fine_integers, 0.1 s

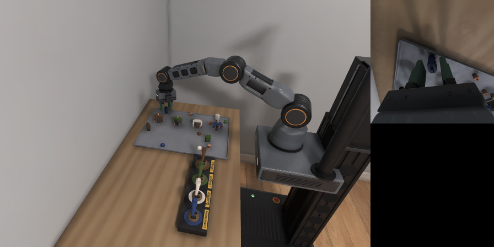R 661 -125 37, -1 0 -100, -81 -59 0, 33. Base. Camera 361 884 683, 15 -80 -58, -98 -21 3
66083,-12514,3681,27993,-14251,-89,3326,0,0,0

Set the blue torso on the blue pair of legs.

66084,-12511,2972,27998,-14254,-62,3326,11,0,-6
